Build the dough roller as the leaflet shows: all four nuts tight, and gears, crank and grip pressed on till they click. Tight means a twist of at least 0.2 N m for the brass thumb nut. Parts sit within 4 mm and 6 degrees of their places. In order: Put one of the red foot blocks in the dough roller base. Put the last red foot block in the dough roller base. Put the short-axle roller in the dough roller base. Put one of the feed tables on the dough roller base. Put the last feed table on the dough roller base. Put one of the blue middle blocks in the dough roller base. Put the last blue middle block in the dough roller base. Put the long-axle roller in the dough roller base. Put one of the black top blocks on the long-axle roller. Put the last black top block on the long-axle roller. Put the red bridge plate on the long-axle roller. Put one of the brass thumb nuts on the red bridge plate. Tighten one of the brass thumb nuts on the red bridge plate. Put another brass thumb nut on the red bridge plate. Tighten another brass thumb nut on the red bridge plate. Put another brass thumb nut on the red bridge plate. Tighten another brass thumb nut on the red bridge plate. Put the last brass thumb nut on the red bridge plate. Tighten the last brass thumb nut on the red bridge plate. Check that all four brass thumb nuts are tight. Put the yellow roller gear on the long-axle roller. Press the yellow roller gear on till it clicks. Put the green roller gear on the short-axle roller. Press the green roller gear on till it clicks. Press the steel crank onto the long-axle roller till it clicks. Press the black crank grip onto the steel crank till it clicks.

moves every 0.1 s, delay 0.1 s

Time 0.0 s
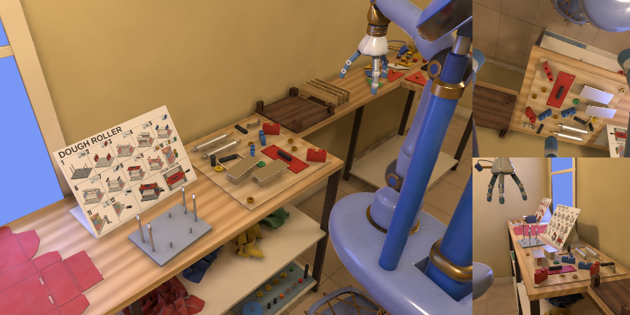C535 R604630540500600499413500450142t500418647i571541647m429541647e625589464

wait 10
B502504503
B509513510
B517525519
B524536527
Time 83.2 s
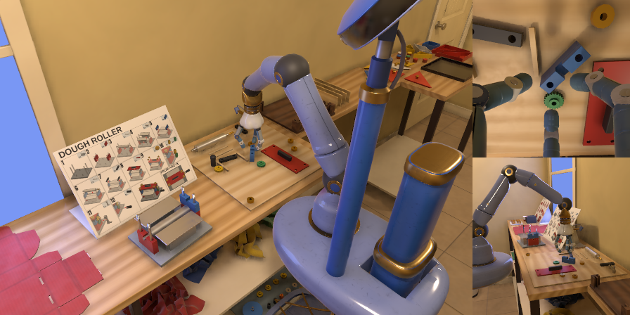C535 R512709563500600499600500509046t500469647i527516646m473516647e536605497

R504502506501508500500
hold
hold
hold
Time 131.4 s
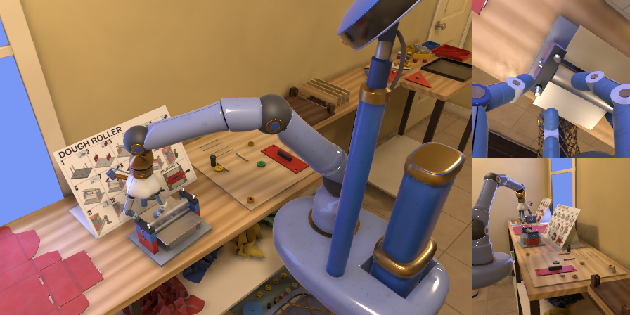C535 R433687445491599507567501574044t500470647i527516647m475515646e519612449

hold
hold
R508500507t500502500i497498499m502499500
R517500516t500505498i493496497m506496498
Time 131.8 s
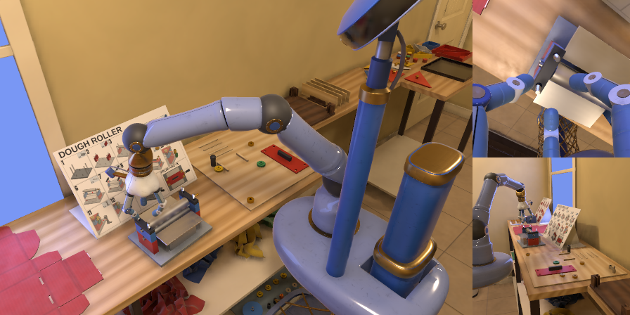C535 R433687446491599507567501574043t500471647i526515647m475515646e519612449

R528499528499501500500t500501500i498498500m501499500
R535499536499501499500i501500501
R540499541499501499500
R542499543499501499500
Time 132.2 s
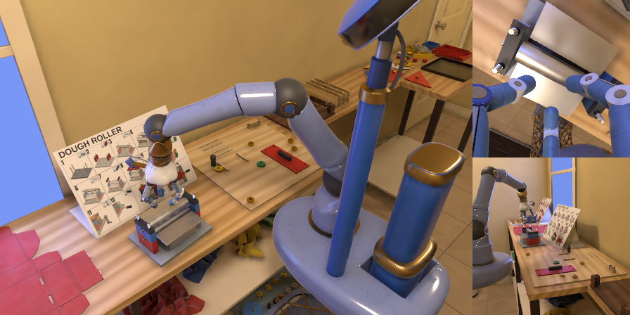C535 R446687458491599506568502574038t500472646i523513647m477513646e528604454

R544501544499502498500
R543503544
R543504543500501498500
R544505544500501498500
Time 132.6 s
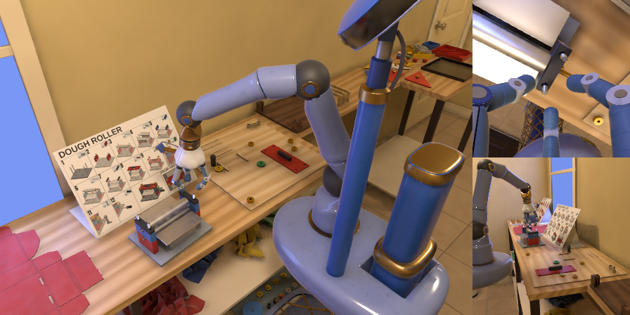C535 R464688477492600505569502572039t500472646i524514647m476513646e542596462

R543507544499502498500
R543509544
R542510544500501498500
R542511543500501498500
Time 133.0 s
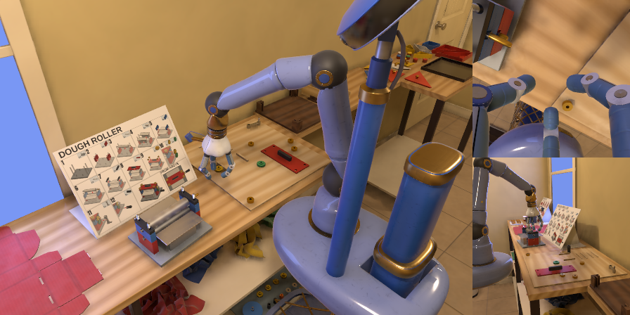C535 R482691497494600503571502571039t500472646i524514647m476513646e553592467

R542512543500502498500
R542512543
R543512543500501498500
R542512543499501498500
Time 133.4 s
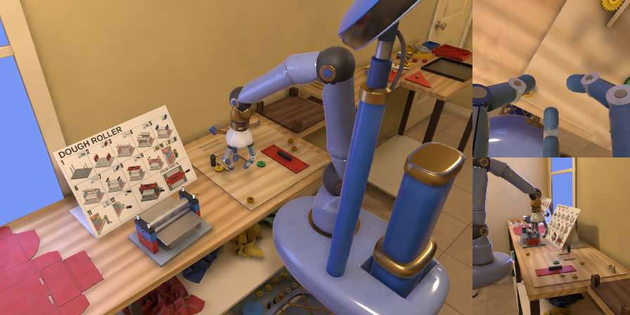C535 R500696515496600503572501569039t500472646i524514647m476513646e559591471

R541512543499502498500
R542512543
R543512544500501499500
R543512544500502499500
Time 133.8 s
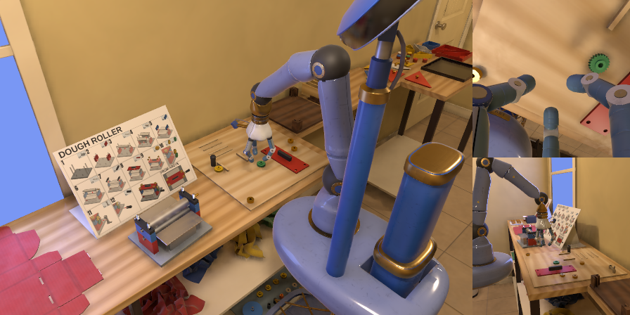C535 R518701534497600501573502568039t500472646i524514647m476513646e557592476

R542512544500502498500
R541512542e484510526
R539511540501501498500
R534510536
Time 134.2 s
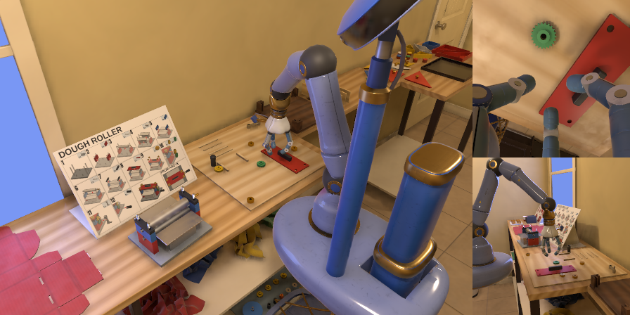C535 R536707552499600500575501567039t500472646i524514647m476513646e551595487

R526507527500501499500
R517505517
R508502508
hold
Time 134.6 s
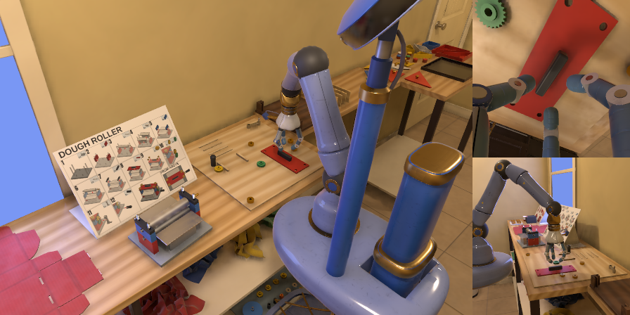C535 R546710563500600499575501566039t500472646i524514647m476513646e549599496

hold
hold
R500508500
R499516499501500499500
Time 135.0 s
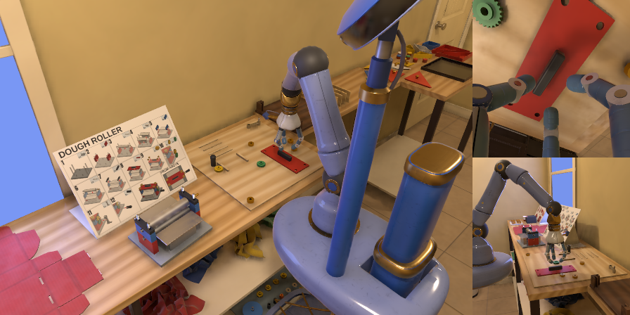C535 R546710563500600500575500566039t500472646i524514647m476513646e549600497

R499520499
R499518499
R500516500
R500513500
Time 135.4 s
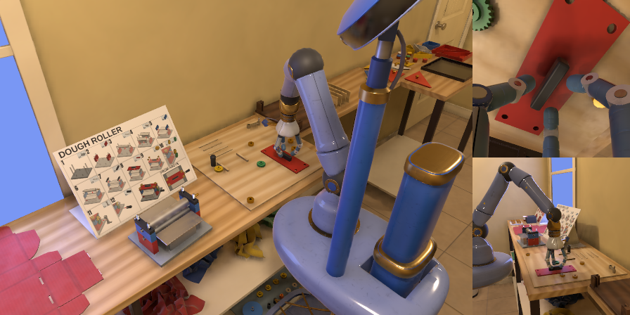C535 R546718563501600500575499566039t500472646i524514647m476513646e546602500

R500507500
R500502500
hold
Rt500503500i497498500m502499500
Rt500508500i492496500m507496500
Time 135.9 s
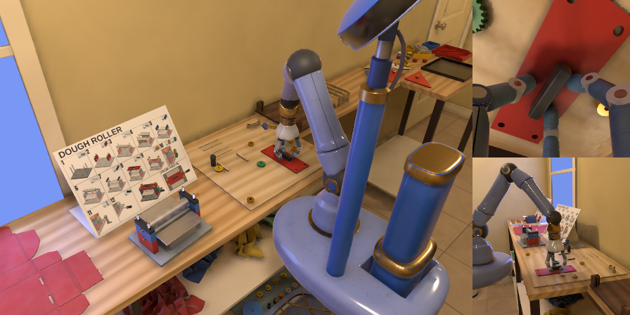C535 R546721563501600500575499566039t500472647i524514647m476513646e545603502

Rt500512500i490494500m510495500
Rt500502499i496498498m503499499
Rt500507497i490494495m509495496
Rt500513494i483490491m515491492
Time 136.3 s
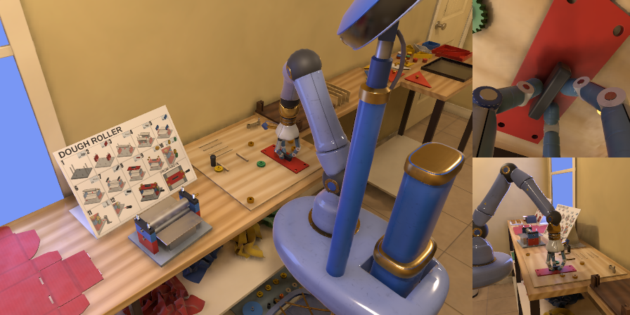C535 R546721563501600500575499566022t500480646i516510646m483510646e545603502

R500499500t500516493i481488489m519489490
R500491500t500515493i487489491m513490492
R500483500t500516492i493489494m507490495
R500479500t500517492
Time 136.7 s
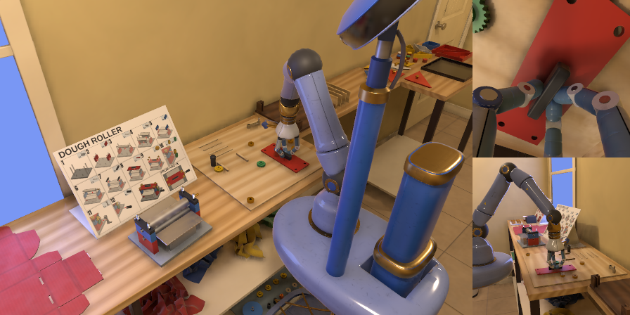C535 R546719563501600501575499566008t500483646i506507642m493507642e546603501

R500480500m505490496
R500487500i494488494m505490495
hold
R500499500i495487494m505489494
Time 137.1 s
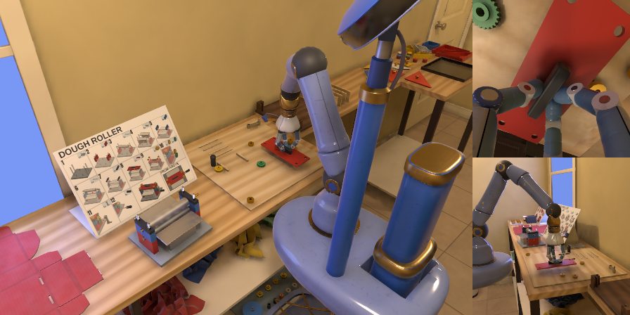C535 R546712563501600501575499566008t500483646i506507643m493507643e548600497

Rm504488495
R500497499t500515492i490491492m510491493
R498487496500499500500
R494477491500496500500
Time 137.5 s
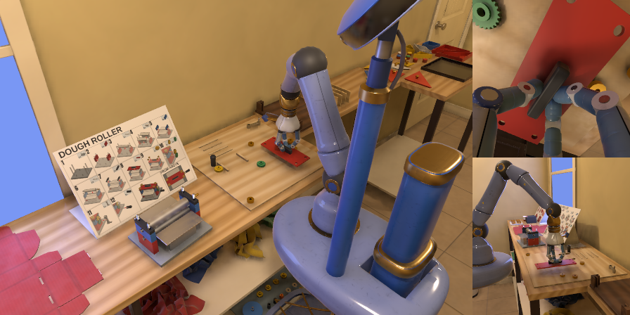C535 R546711562501600500575499566008t500482646i506507643m493507643e548600497

R485474477500491500500
R476476463499486500500
R470481454499482500500
R467486451499481500500
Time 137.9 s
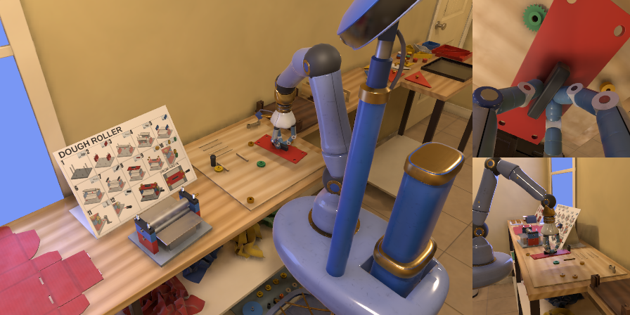C535 R538701551501600501564499577008t500482646i506507643m494507643e554594486

R466488448499480500500
R466488448498480500500
R466488449498480500500
R466488449499480500500
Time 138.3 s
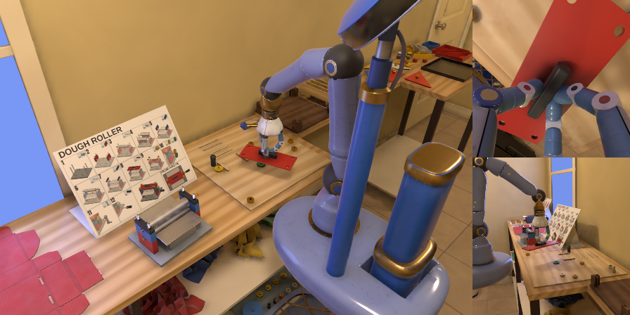C535 R524696529501600500539499592008t500482646i506507643m494507642e565590475

R466488448499480500500
R466488448498480500500
R466489448498480500500
R465489448498480500500
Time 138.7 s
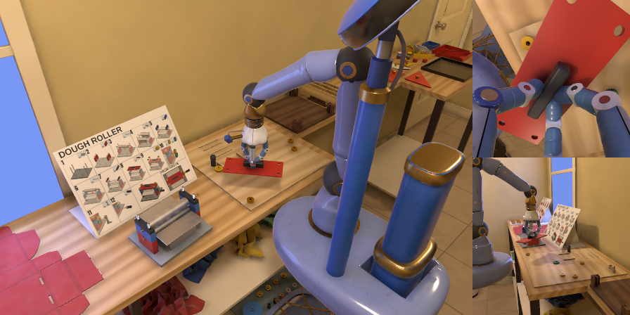C535 R510691507502600500511500599008t500482646i506507642m494507642e570589470

R465489449498480500500
R464490450498480500500i491489493m509490493
R462491451498479500500
R460493451498479500500
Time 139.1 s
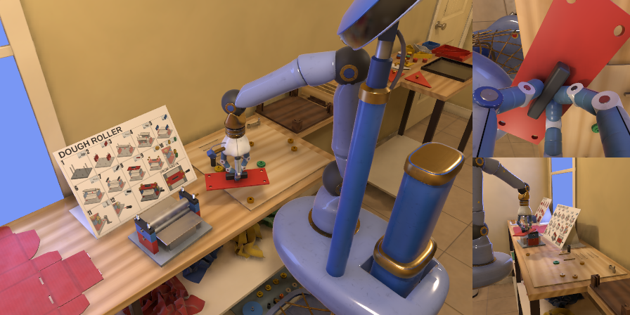C535 R495687485502600500481501598008t500482646i506507643m494507642e567590468

R458495453498480501500i490491492m509491493
R456497455498480501500
R454499457498479501500
R452502459498479501500e458514488
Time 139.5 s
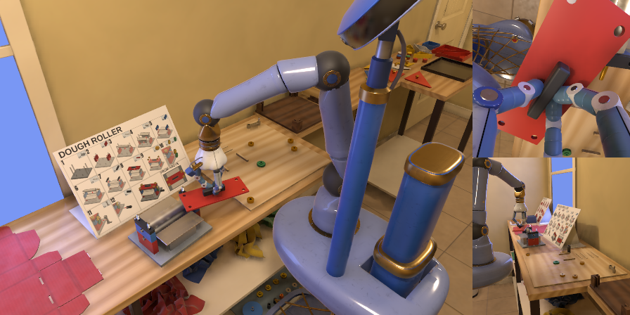C535 R478685466503600499453503588008t500482646i506507643m494507642e554592465

R453503461499480501500
R456503464499482501500
R465504472499486501500
R476505481499490501500
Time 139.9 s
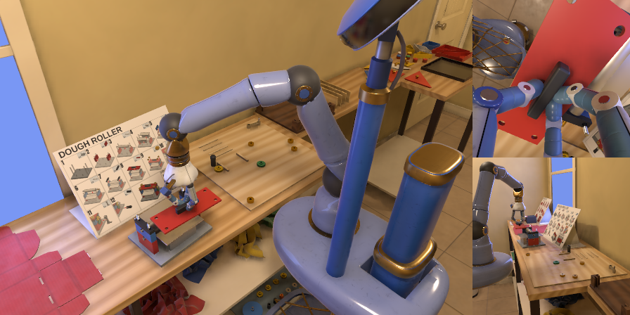C535 R459686450503600498431503572008t500482646i506507643m494507642e536598460

R488503490499494501500
R496501497
hold
hold
